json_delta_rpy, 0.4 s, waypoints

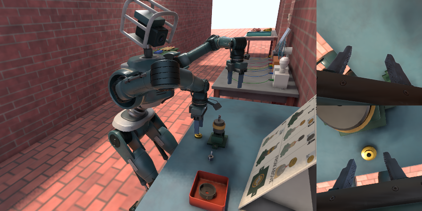R 324 -54 51, -1 0 -100, 10 -99 0, 57. L 404 245 188, 1 -1 -100, 79 -61 1, 69. Base. Camera 619 -831 544, -50 76 -41, 85 53 -5

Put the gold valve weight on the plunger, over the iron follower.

{"right": {"position": {"x": -0.9, "y": -0.1, "z": -35.7}, "rotation": {"roll": 0.0, "pitch": 0.0, "yaw": 0.1}}, "left": {"position": {"x": 0.0, "y": 0.0, "z": 0.1}}, "base": {"forward": -0.1, "left": 0.0, "turn_left": 0.0}}
